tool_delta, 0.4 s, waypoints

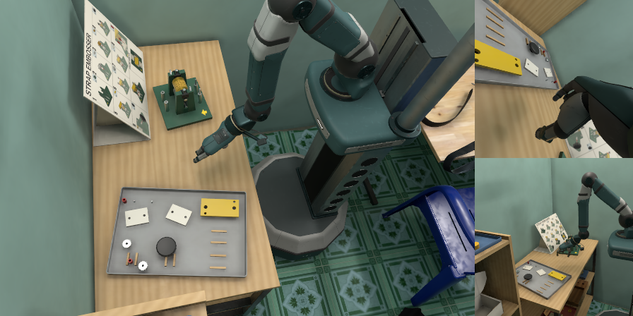R -18 985 566, -30 94 14, -77 -15 -62, 45, tips 15 5 125, 16 87 125, 6 44 74. Base. Camera 1083, 7 87 49, 100 -8 0

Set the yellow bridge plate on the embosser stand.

R586523505488484453499t500501500i500500500m500500500
